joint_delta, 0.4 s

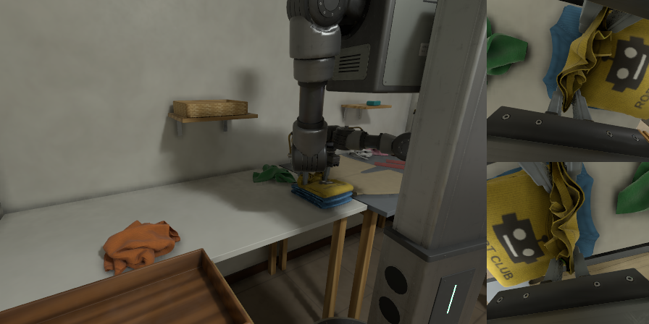R joints 10 -5 -28 83 23 -90 -97, 462 -82 826, 8 4 -100, 97 22 8, 19. L joints 9 -8 -25 84 -7 -86 -45, 451 28 826, 11 -12 -99, -97 -22 -8, 18. Torso joints 916. Base. Camera -476 591 1234, 91 -28 -29, -29 -96 0

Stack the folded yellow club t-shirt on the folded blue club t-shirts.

R506497503497495534502549 L515519473499510524513549
